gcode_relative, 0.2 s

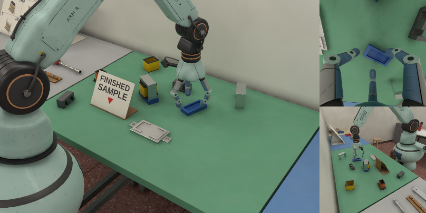R 495 -61 48, 0 1 -100, 98 -18 0, 70, tips 0 -43 147, 37 21 147, -37 21 147. Base. Camera -324 -771 757, 57 60 -56, 71 -70 -2

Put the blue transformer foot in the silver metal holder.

G91 G1 X-0.9 Y1.4 Z-11.5 A0.0 B0.0 C0.0 S70.4
